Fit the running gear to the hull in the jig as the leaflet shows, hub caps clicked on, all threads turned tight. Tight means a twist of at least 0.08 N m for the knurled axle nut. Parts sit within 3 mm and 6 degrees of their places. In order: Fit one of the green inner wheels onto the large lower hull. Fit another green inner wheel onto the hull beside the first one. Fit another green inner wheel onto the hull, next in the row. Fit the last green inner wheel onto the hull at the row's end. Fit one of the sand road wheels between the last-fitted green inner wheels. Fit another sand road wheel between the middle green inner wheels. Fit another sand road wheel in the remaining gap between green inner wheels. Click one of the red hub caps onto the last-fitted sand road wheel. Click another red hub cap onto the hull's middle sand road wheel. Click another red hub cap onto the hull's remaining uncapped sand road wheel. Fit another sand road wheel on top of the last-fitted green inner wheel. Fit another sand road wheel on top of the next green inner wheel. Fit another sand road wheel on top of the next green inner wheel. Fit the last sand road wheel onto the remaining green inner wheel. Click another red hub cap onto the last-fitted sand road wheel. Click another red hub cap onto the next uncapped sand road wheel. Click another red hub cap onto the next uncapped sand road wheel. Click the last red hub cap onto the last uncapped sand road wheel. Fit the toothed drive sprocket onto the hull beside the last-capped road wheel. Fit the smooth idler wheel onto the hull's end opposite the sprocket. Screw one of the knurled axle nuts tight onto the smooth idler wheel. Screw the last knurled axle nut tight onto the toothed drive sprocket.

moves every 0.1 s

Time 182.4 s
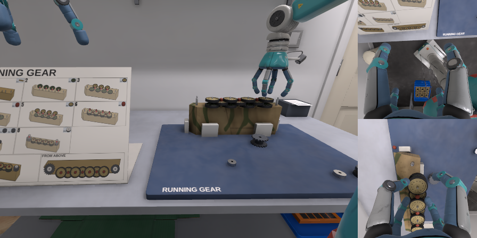C521 R578526380500600498430499428048t500470625i547500623m500532625r468500625e609450319 L451494298500600500573500568126t500573623i573500623m500427623r427500623e415450236 E457521

Rt500504501i507500500
Rt500505501i507500500m500497501r503500501
Rt500506500i506500500r503500501
Rt500508499i505500500m500497501
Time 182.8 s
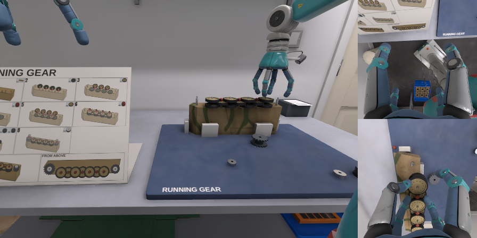C521 R578526380500600498430499428040t500476627i555500624m500529626r471500626e609450319 L451494298500600500573500568126t500573623i573500623m500427623r427500623e415450236 E457521

Rt500508498r503500501
R501498501500501500500t500508498m500496500r504500500
R505496507502507499500t500508498m500496500r504500500
R510495514504514499500m500495499r505500499
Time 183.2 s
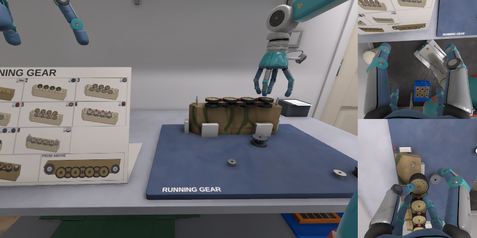C521 R578526381500600500427500431025t500487624i559500624m500525627r475500627e609450319 L451494298500600500573500568126t500573623i573500623m500427623r427500623e415450236 E457521

R516493521505521499500t500503499m500495499r505500499
R520492527506526498500m500495499r505500499
R521492529507528499500m500496499r505500499
R521494529507529500500m500496499r505500499
